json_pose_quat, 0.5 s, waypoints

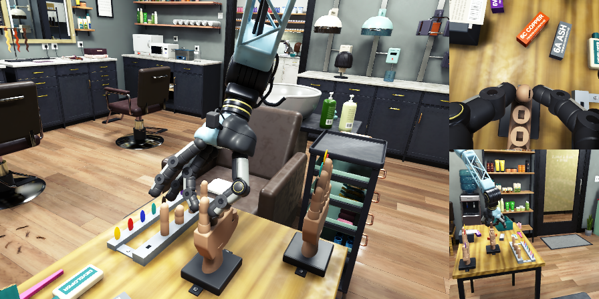R 652 68 191, -4 57 -82, 100 8 1, 17, tips 0 -21 175, 30 94 176, 0 19 178, -30 94 176. Base. Camera 377 466 493, 48 -80 -37, -85 -53 5
{"arm": {"position": [0.652, 0.068, 0.191], "rotation": [0.219, -0.646, -0.702, -0.207], "gripper": 0.017, "thumb": [0.000, -0.021, 0.175], "index": [0.030, 0.094, 0.176], "middle": [0.000, 0.019, 0.178], "ring": [-0.030, 0.094, 0.176]}, "base": [0.000, 0.000, 0.000]}

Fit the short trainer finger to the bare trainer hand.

{"arm": {"position": [0.651, 0.068, 0.230], "rotation": [0.219, -0.645, -0.702, -0.206], "gripper": 0.024, "thumb": [0.000, -0.025, 0.174], "index": [0.030, 0.107, 0.170], "middle": [0.000, 0.023, 0.177], "ring": [-0.030, 0.107, 0.170]}}
